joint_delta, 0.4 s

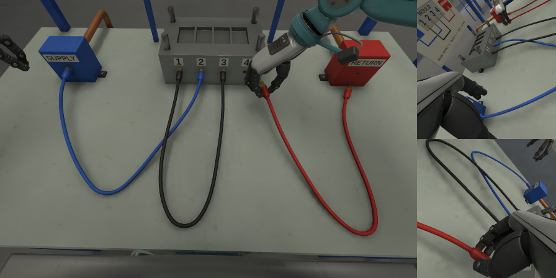R joints 110 39 -103 92 116 -58 -48, 526 -131 64, 6 -12 -99, -3 99 -12, 12, tips 14 32 124, 24 57 126, 6 60 125. L joints 40 69 5 101 98 -96 -31, 450 420 165, 0 0 -100, -65 76 0, 96, tips 15 12 123, 21 -104 125, 4 -107 125. Torso joints 231. Base. Head 1 59. Camera 168 1 419, 51 1 -86, 2 -100 0

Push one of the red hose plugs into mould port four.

R503417492451493517552488t504522492i497490496m499490496 L500501503501502500501500t500500500i500498499m500500500 T499 B500500500 E500500
